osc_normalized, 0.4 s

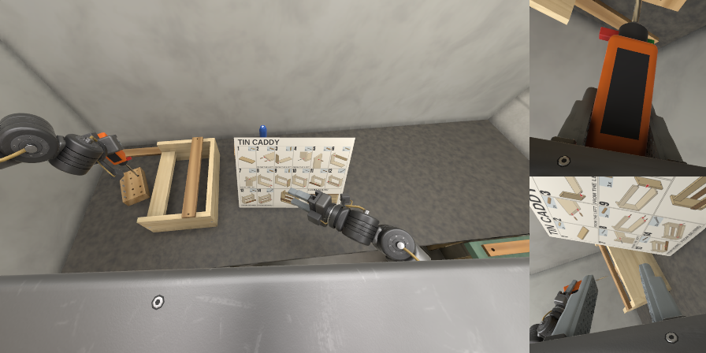R 391 -106 194, 60 72 -34, -22 -26 -94, 44. L 553 495 277, 68 35 -64, -46 89 -1, 42. Base. Camera 119 -2 765, 53 -2 -85, -3 -100 0

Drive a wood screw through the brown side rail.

[0.000, 0.000, 0.000, 0.000, 0.000, 0.000, 0.20, -0.167, 0.424, -0.228, -0.011, -0.001, 0.132, 0.42, 0.000, 0.000, 0.000]
